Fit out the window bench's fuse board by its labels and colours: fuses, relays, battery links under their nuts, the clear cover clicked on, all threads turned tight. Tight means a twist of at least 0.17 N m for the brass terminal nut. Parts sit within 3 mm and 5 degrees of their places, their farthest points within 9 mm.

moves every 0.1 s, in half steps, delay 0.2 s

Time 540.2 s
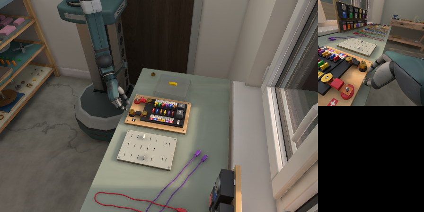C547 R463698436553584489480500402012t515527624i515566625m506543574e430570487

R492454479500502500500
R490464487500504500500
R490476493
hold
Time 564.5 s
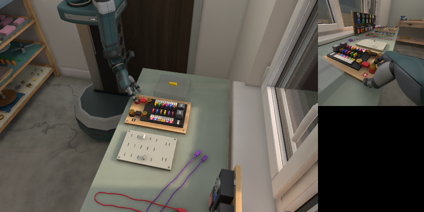C547 R476699458562578493490498401029t515527624i511599623m506544575e442572492

R481508524
R475506528
R470506528
R471506527
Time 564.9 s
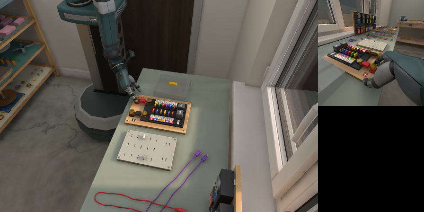C547 R475699458562578493490498400030t515527624i511601623m506544575e442572492

R480506522504502502500
Ri505470491
R500502500i497517508
Ri495526511
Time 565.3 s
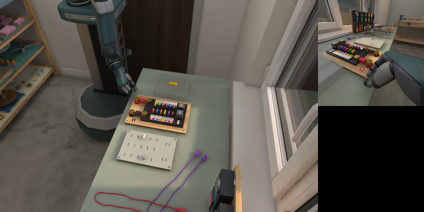C547 R471699462561579493489500401000t515527624i520539614m506544575e441572492

R498498499500500500500i496523508
R501492492
R503478479500502500500
R504466467500504500500
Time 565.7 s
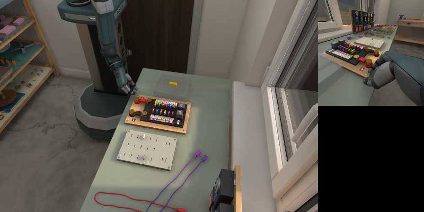C547 R471699462561579493489500401011t515528624i515563625m506544575e441572492

R500462456500506500500
R499474454500506500500
R499494454500506500500
R503508462
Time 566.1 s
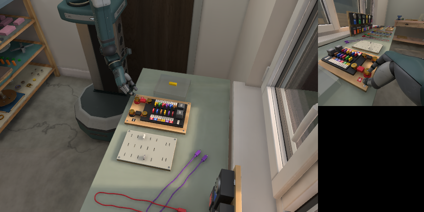C547 R471693454561579491485500401012t515527624i515565625m506544575e438566492

R512510477500500500500
R513508490
R508504497
hold
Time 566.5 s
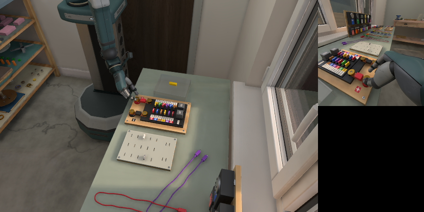C547 R473694447561579490484500401012t515527624i515565625m506544575e437567491

hold
hold
R501504503501486518500
R504510506502472536500
R505510502501464542500
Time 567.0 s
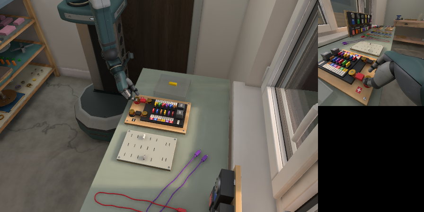C547 R474694447561579490484500401012t515527624i515565625m506544575e437568491

R510510498500464539500
R522508494500474524500
R535502496500486509500
R524500510499492502500
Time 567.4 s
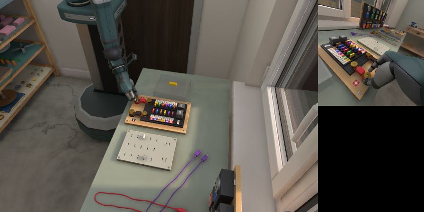C547 R474697448538592503508500400012t515527624i515565625m506544575e437564493

R499500528
R460500531500504500500
R437502520502510501500i501494499
R454500484500512500500i501491499
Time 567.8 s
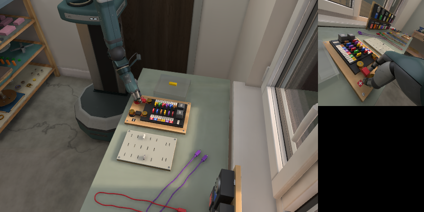C547 R478697449534594505515500401016t515527624i514572626m506544575e439564494

R490500454i501488498
R537500451500500500500i500495499
R564500473500492500500i500501500
R547498516498490499500
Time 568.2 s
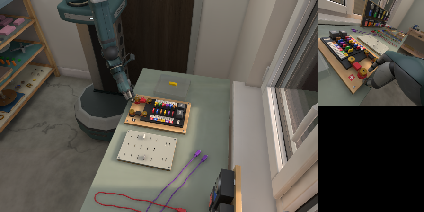C547 R470697447534594503509500400012t515527624i515565625m506544575e435564492

R515500546498494499500t517509501
R463502545500502500500
R431500527500510500500t502502500
R451502487500512500500t499500500i500493499
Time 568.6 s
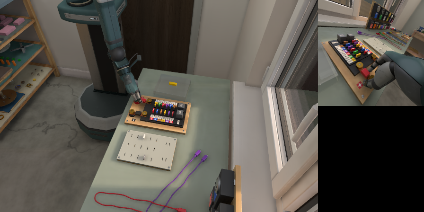C547 R478697449534594505515500401016t514526625i515570626m506544575e439564494

R490502454502508501500i500489499
R536500453502498501500i500496500
R562500473501494498500i500499500
R545498498499504487500i500501500
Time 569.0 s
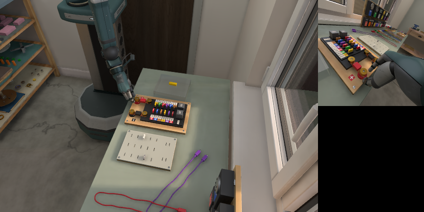C547 R470698447534594503509500400012t516528624i515566625m506544575e435564492

R512502512500520476500t517508501
R484506517499526471500t511513499
R476506520499526471500t504505499
R485506515499524471500t499501500
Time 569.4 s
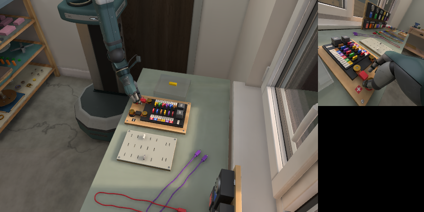C547 R478698445541591502505500400016t514524625i515566625m506544575e439566493

R495508507499520473500t497499500
R497504501498512484500
R497502503
R499500508498500499500t499499500
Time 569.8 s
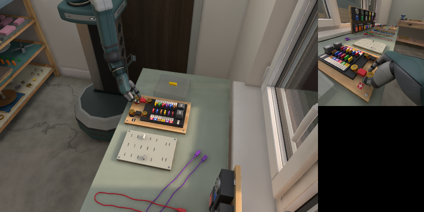C547 R476698448559580493488500401011t517528624i515566625m506544575e439571491

R501500518498498499500
R499502532500496500500
R496504544500496500500
R492506553502496501500i500493499
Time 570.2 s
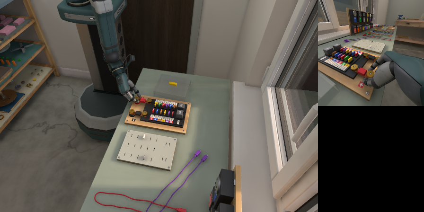C547 R475699450561579492487500401014t515527624i515570626m506544575e440572491

R489508554502496501500i500483498
R487508545i500472497
R485508530i501459497
Ri502449496
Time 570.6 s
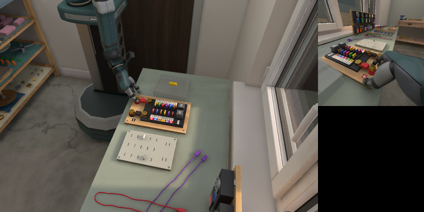C547 R475699457562578493489499401028t515527624i515596625m506544575e441572492

R487506520i505443493
Ri509438490
Ri510436487
R500502520
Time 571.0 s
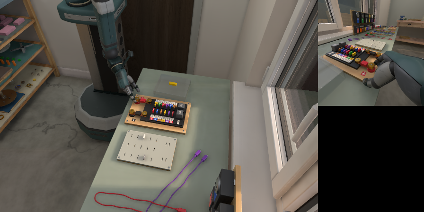C547 R474699458562578492489499401029t515527624i511599624m506544575e441572492

hold
hold
R500506524
R495504526
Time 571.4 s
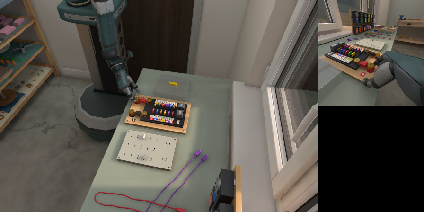C547 R473699458562578492489499401028t515527624i511596624m506544575e441572492

R492504529
R493502525
R502504516502498501500i505470491
Ri497516508
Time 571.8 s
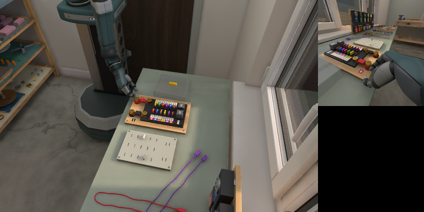C547 R471699461561579493489500401005t515527624i517551620m506544575e441572491

R497500501500500500500i495526512
Ri496522508
R500500500i498512503
hold
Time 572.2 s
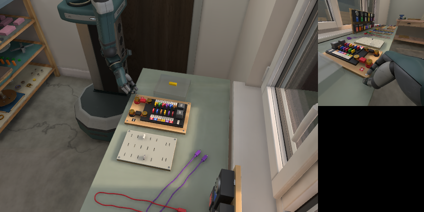C547 R471700462561579493489500401009t515527624i516558624m506544575e441572492

R495500498500502500500
R491502496
R490502498500502500500
R490500498500502500500
